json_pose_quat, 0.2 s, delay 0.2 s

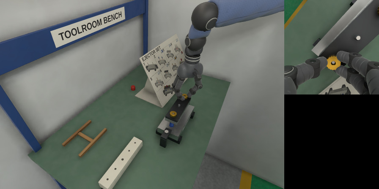R 668 -346 144, -1 1 -100, 67 75 0, 16, tips 0 -19 176, 15 19 177, -15 19 178. Base. Camera 419 265 655, 50 -59 -63, -77 -64 -1
{"arm": {"position": [0.668, -0.346, 0.144], "rotation": [0.006, -0.356, -0.934, 0.000], "gripper": 0.016, "thumb": [0.000, -0.019, 0.176], "index": [0.015, 0.019, 0.177], "middle": [-0.015, 0.019, 0.178]}, "base": [0.000, 0.000, 0.000]}

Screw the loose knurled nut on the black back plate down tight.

{"arm": {"position": [0.667, -0.345, 0.144], "rotation": [0.005, -0.682, -0.731, 0.001], "gripper": 0.001, "thumb": [0.000, -0.004, 0.169], "index": [0.015, 0.004, 0.172], "middle": [-0.015, 0.004, 0.172]}}
